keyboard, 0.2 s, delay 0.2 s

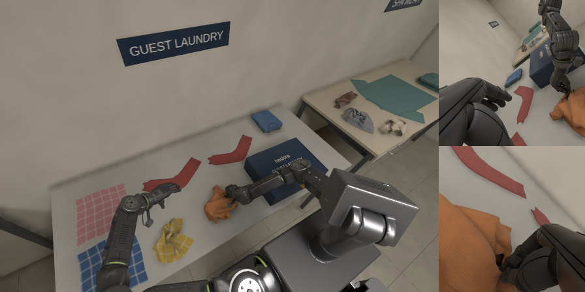R 105 1053 501, 1 100 0, -49 0 87, 0, tips 12 35 104, 18 42 105, 3 40 105, -11 38 102, -23 39 92. L -169 812 373, 24 94 25, -64 34 -69, 81, tips 13 10 103, 18 -89 104, 3 -90 105, -11 -90 102, -24 -88 86. Base. Camera 1116, 4 77 64, 100 -5 0

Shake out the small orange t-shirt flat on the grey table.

R> a2 r22 w3
